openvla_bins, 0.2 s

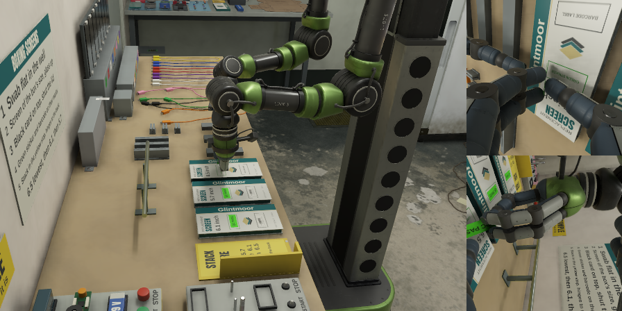R -35 -78 1210, -7 55 -83, 4 -83 -55, 126, tips 0 -75 145, 12 75 146, -12 74 147. L -33 5 1199, -10 34 94, 13 94 -32, 0, tips 0 9 145, 12 -7 146, -12 -7 146. Base. Camera 1463, 5 -87 -50

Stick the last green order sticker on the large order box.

129 135 125 129 128 128 255 128 128 128 128 128 128 128 128 128 128 133 127 125 128 128 0 128 128 128 128 128 128 128 128 128 128 128 128
